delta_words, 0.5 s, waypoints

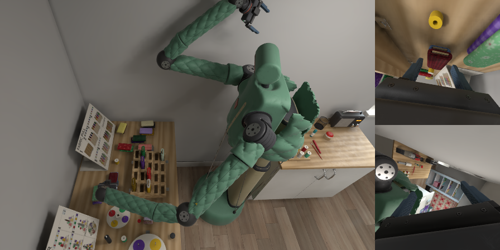R 461 497 1208, 84 52 17, 34 -74 58, 110. L -363 1404 651, -5 74 67, -100 0 -7, 70. Base. Camera 1462, 8 76 65, 99 -10 0

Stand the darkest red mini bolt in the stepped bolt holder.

R right 0 L down 19 tipaway 0 close 40 B500500500
